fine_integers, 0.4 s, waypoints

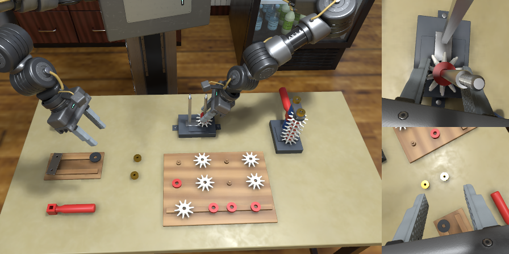R 485 -262 999, 25 43 -87, 87 -50 0, 47. L 380 84 839, -20 -46 -86, -92 38 0, 39. Base. Camera 1020 -176 1672, -57 19 -80, 29 96 2
48513,-26240,99888,-24289,-14069,-6466,4693,37958,8424,83925,14880,-22212,3958,3889,0,0,0

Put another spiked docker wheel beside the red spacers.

48514,-26249,99884,-24288,-14069,-6466,4693,38161,8414,94615,14894,-22212,3978,3889,14,-1,4
